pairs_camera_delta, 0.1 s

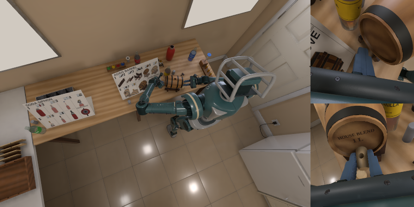R 272 -193 1436, -89 10 44, 3 -96 29, 23. L 68 -204 1419, 42 -14 90, 64 75 -18, 0. Base. Camera 1380, 7 -29 -95

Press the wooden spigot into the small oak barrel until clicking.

R: position x=+2 y=+0 z=+0 rotation rx=+0.0 ry=-0.3 rz=+0.0 grip=-23 | L: position x=-2 y=+0 z=-1 | base forward=+0 left=+0 turn_left=+0.0
